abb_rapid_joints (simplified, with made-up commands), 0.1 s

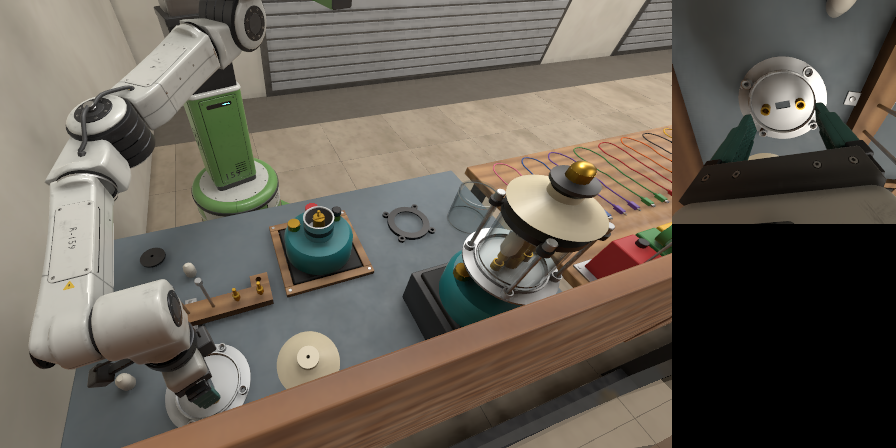R joints 62 78 -91 49 -98 81 74, 855 -344 60, 0 0 -100, -100 -6 0, 83. Torso joints 441. Base. Camera 1107 -257 637, -54 39 -75, 55 83 4
MoveAbsJ [62.1,77.6,-91.3,49.0,-98.5,81.0,74.5], v10, fine, tool0;
g_MoveTo 83.4;
Set_torso [441.3];
Set_base [0.0,0.0,0.0];

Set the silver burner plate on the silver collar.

MoveAbsJ [61.9,77.0,-91.5,48.4,-98.9,80.1,74.4], v80, fine, tool0;
Set_base [0.0,-0.1,0.0];
